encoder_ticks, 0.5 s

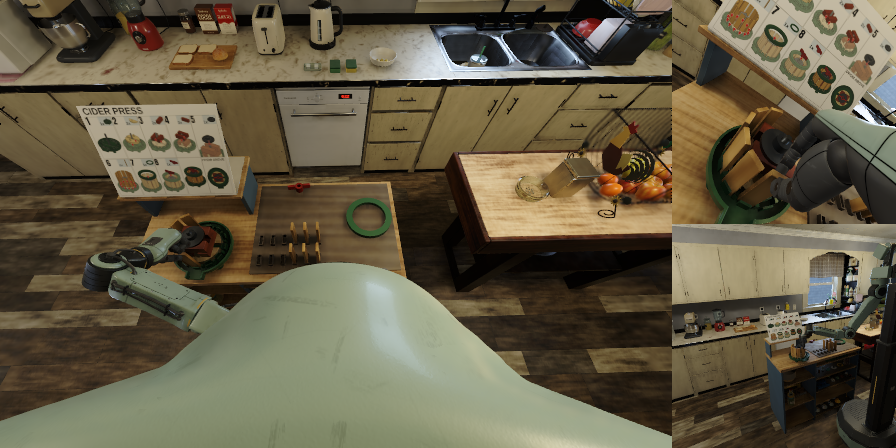R joints -70 27 78 -40 -93 68, 409 527 982, 7 -3 -100, 99 -8 7, 0, tips 19 43 148, 22 67 150, 8 54 76, -14 51 68. Torso joints 780. Base. Camera 97 2 1743, 50 1 -87, 3 -100 0
1249,2355,2937,1593,993,2824,0,19,43,148,22,67,150,8,54,76,-14,51,68,780,0,0,2048

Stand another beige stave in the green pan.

1250,2352,2920,1594,1009,2837,0,20,47,147,22,62,148,8,53,77,-14,51,68,780,0,0,2048
